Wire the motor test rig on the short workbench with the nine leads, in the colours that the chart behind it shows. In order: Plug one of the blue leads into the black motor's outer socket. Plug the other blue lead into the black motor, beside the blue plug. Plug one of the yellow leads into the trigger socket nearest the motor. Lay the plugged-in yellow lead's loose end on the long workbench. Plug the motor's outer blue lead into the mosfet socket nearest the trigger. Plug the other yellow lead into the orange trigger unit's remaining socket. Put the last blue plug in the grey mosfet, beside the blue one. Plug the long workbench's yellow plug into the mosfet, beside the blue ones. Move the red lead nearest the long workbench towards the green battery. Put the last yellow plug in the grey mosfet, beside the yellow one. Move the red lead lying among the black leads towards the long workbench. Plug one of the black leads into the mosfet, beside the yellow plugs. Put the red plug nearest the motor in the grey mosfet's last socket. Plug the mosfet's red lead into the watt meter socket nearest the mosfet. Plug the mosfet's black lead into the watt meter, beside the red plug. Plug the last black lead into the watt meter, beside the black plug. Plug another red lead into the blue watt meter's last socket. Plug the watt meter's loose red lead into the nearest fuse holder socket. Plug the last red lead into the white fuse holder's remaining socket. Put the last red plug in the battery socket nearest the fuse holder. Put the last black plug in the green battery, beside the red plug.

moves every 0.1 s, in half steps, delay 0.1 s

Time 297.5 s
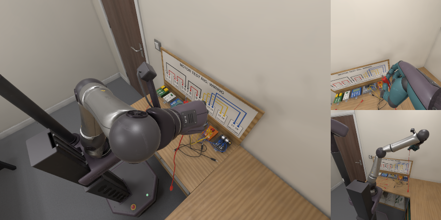C553 R510585320492575566599500512002t518534606i518557608m507545562r490543556l478542550e433585339

hold
hold
hold
hold
hold
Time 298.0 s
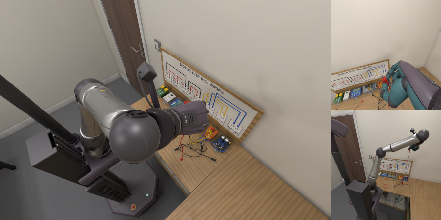C553 R510585320492575566599500512002t518534606i518557608m507545562r490543556l478542550e433585339

hold
hold
hold
hold
hold
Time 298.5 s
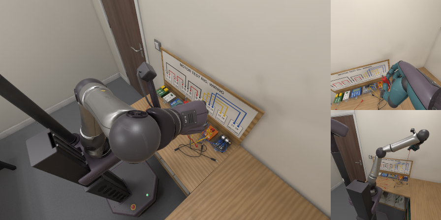C553 R510585320492575566599500512002t518534606i518557608m507545562r490543556l478542550e433585339

hold
hold
hold
hold
hold
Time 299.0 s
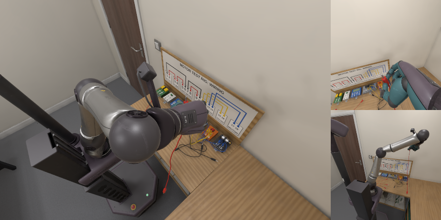C553 R510585320492575566599500512002t518534606i518557608m507545562r490543556l478542550e433585339

hold
hold
hold
hold
hold
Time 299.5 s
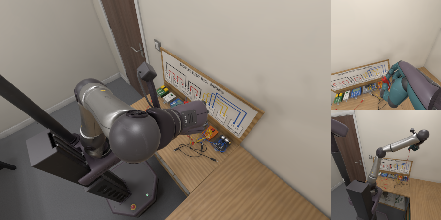C553 R510585320492575566599500512002t518534606i518557608m507545562r490543556l478542550e433585339

hold
hold
hold
hold
hold
